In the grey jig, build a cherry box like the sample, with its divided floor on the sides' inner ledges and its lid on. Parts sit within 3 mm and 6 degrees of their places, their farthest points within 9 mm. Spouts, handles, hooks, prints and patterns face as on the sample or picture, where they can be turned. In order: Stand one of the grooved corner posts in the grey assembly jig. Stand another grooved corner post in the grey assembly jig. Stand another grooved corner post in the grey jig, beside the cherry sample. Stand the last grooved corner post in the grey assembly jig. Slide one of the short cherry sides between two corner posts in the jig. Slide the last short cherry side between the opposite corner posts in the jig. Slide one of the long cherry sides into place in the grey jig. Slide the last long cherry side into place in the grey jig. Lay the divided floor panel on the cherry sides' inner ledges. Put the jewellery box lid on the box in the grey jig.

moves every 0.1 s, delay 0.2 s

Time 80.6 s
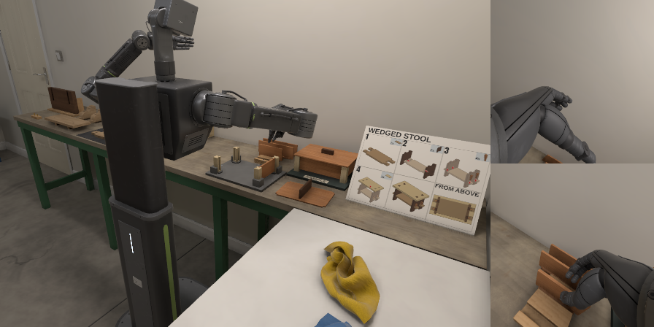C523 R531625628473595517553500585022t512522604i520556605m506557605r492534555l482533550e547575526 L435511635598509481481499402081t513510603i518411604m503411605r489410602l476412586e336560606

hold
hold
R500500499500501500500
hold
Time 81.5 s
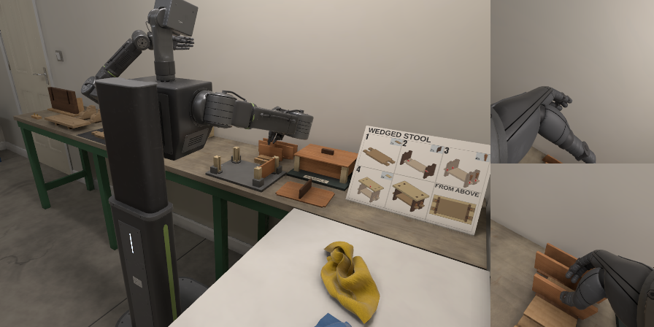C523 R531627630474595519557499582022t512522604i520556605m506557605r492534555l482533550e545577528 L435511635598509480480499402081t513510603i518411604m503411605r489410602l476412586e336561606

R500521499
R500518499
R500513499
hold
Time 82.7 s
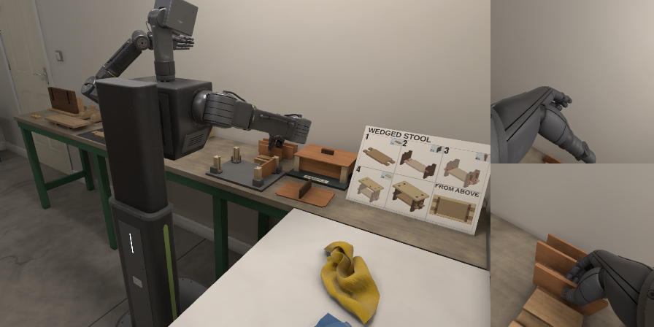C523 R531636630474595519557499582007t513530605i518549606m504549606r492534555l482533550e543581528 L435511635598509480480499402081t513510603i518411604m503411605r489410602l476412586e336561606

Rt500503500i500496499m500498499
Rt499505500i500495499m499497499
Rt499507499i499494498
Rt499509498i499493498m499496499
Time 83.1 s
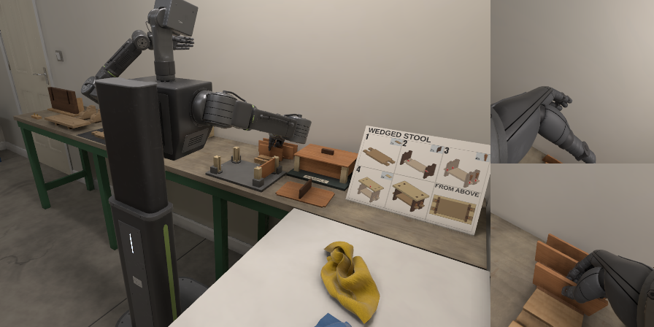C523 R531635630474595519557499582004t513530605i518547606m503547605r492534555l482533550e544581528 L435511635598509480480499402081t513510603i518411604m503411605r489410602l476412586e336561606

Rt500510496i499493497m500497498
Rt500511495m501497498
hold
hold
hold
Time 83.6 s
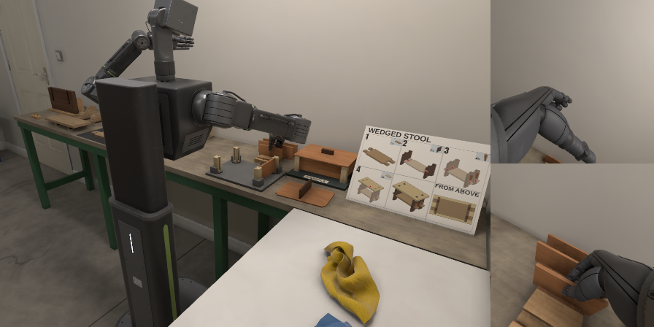C523 R531636630474595519557499582003t512530605i517546605m503546605r492534555l482533550e543581528 L435511635598509480480499402081t513510603i518411604m503411605r489410602l476412586e336561606

R500493498
R499485498
R496472497500495500500
R491463495500490500500
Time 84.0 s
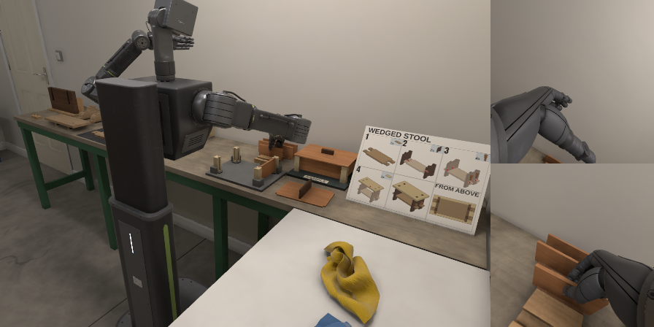C523 R531635630474595519557499582003t512531604i517546605m503546605r492534555l482533550e544580528 L435511635598509480480499402081t513510603i518411604m503411605r489410602l476412586e336561606

R484459491500483500500e510477494
R478461487500478500500
R473467484500475500500
R471472482500473500500
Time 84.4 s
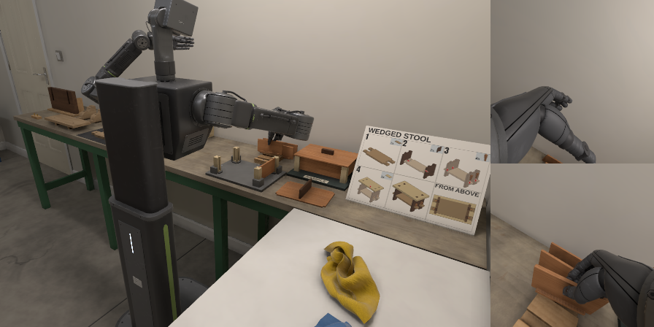C523 R528625628472595516548499588003t512531604i517546605m503547605r492534555l482533550e547575526 L435511635598509480480499402081t513510603i518411604m503411605r489410602l476412586e336561606

R470477482500473501500
R470480482500473501500
R470482482500473501500
R469484483500473500500
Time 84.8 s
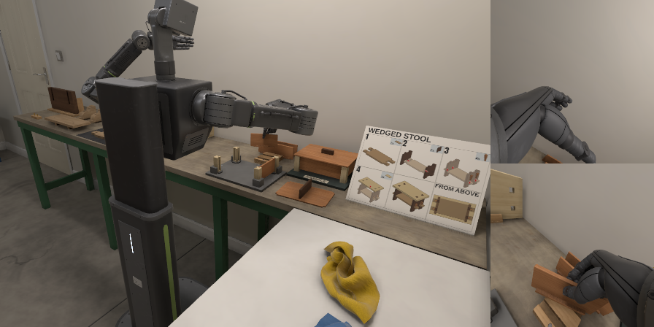C523 R520616623469595508522499597003t512531604i517546605m503547605r492534555l482533550e549571524 L435511635598509480480499402081t513510603i518411604m503411605r489410602l476412586e336561606

R469486483500472500500
R469487483500472500500
R469488483500473501500
R470489483500473501500
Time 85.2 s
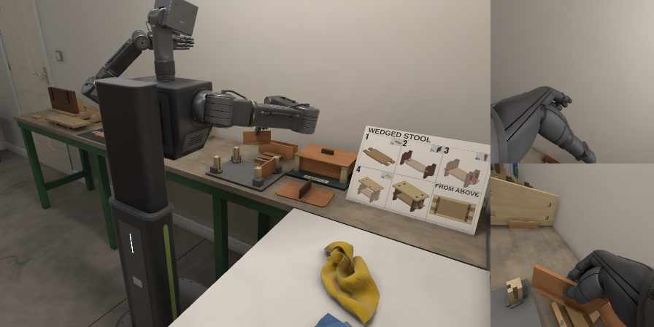C523 R510612618468595499494499600003t512531604i517546605m503547605r492534555l482533550e549570524 L435511635598509480480499402081t513510603i518411604m503411605r489410602l476412586e336561606

R469490482499473501500e496499509
R469491482499473500500e495499511
R468492481500473500500e494499513
R466493481500473500500
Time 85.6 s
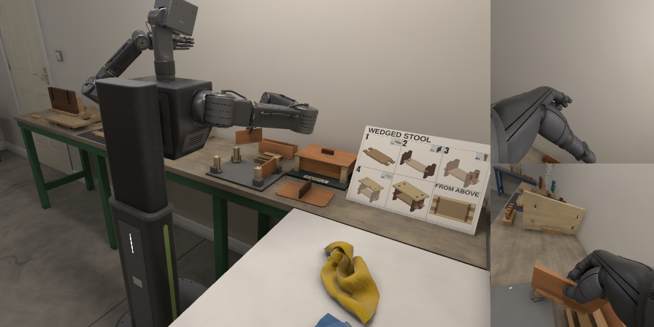C523 R500608612470595488463500593003t512531604i517546605m503547605r492534555l482533550e548570526 L435511635598509480480499402081t513510603i518411604m503411605r489410602l476412586e336561606

R465495480500473500500
R463497479500473500500
R461502478500473500500
R461507478499474500500
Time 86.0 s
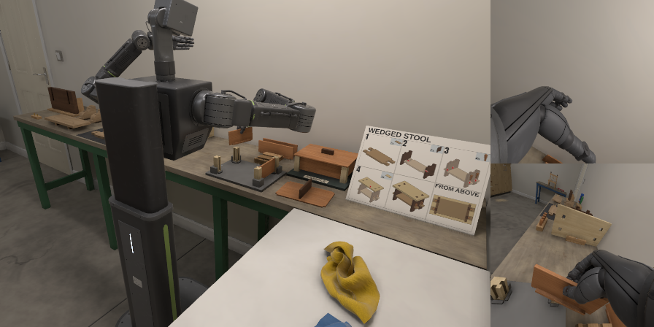C523 R490607608474595481441500581003t512531604i517546605m503547605r492534555l482533550e546570530 L435511635598509480480499402081t513510603i518411604m503411605r489410602l476412586e336561606

R468514482499479500500
R477518486499484501500
R488516491500490501500
R495510495
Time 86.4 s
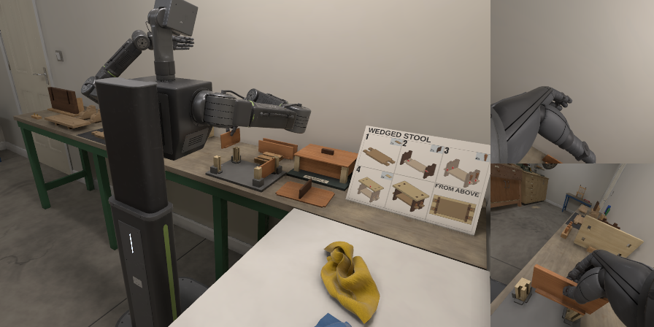C523 R479610601481595474421501561003t512531604i517546605m503547605r492534555l482533550e542574535 L434511635598509480480499402081t513510603i518411604m503411605r489410602l476412586e336561606

hold
hold
hold
hold
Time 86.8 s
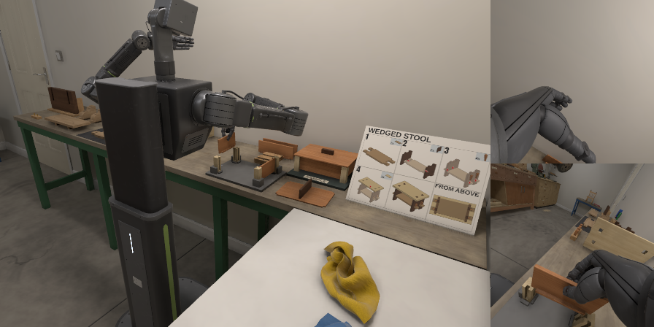C523 R477613600481595474418500557003t512531604i517546605m503547605r492534555l482533550e541575535 L435511635598509480480499402081t513510603i518411604m503411605r489410602l476412586e336561606

R501501499501502501500
R501503498501504502500
R502505498502505503500
R502506498502506504500
hold
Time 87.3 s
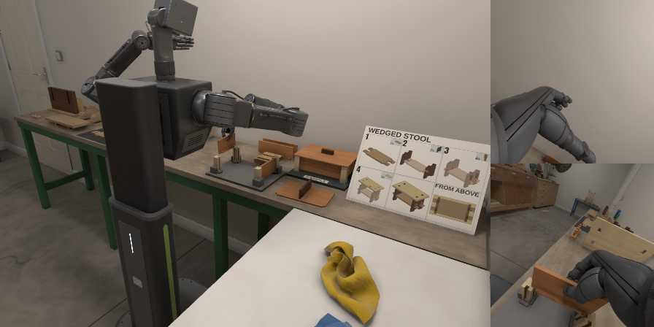C523 R477614600479595475420498560003t512531604i517546605m503547605r492534555l482533550e542576534 L435511635598509480480499402081t513510603i518411604m503411605r489410602l476412586e336561606

hold
hold
hold
R500501498
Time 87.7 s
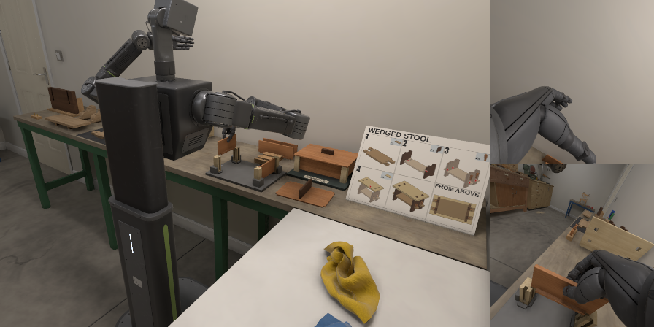C523 R478615600476594477422495563003t512531604i517546605m503547605r492534555l482533550e543578532 L435511635598509480480499402081t513510603i518411604m503411605r489410602l476412586e336561606

R501502498500501501500
R501503498
R501504498
R500505499
R500506499e500500500
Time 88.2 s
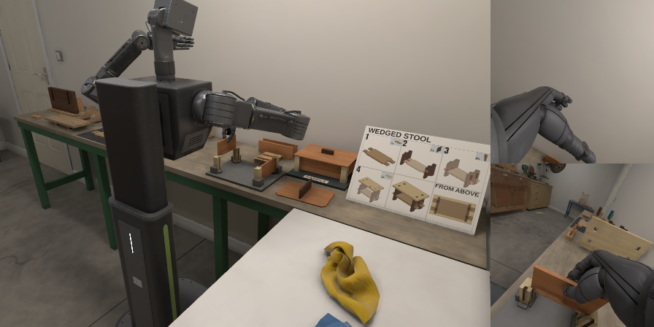C523 R478616600475594477423495563003t512531604i517546605m503547605r492534555l482533550e543578532 L435511635598509480480499402081t513510603i518411604m503411605r489410602l476412586e336561606

hold
hold
hold
R501501499
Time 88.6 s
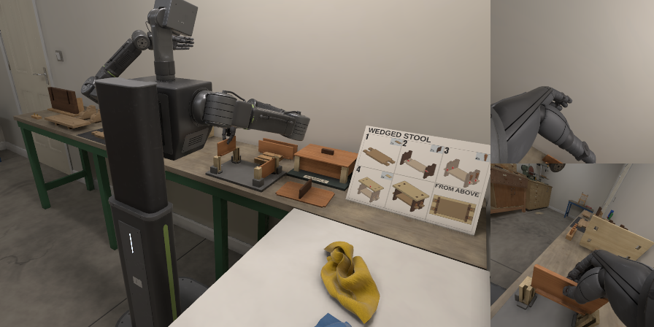C523 R477617600475594477423495563003t512531604i517546605m503547605r492534555l482533550e543578532 L434511635598509480480499402081t513510603i518411604m503411605r489410602l476412586e336561606

hold
hold
hold
R499505498t501501500i502500500m502501500
